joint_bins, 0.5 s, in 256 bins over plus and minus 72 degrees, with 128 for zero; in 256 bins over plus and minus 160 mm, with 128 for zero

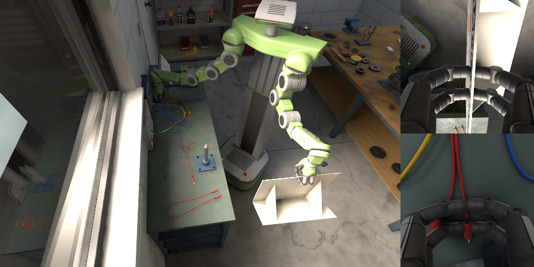R joints 69 40 5 43 146 108 50, 282 -717 -3, 0 0 -100, 89 45 0, 0, tips 17 -7 130, 18 5 130, -18 10 128, -18 -10 128. L joints 46 -18 90 45 111 158 -69, 366 492 189, 0 1 -100, 70 72 1, 0, tips 18 13 129, 18 -2 128, -18 -2 129, -18 13 129. Torso joints 707. Base. Camera 1126 437 1250, -48 -41 -78, -64 77 -1

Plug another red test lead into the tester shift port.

129 112 141 147 122 141 122 0 128 128 128 128 128 128 128 128 128 128 129 128 128 128 128 128 128 128 128 0 128 128 128 128 128 128 128 128 128 128 128 128 128 128 128 128
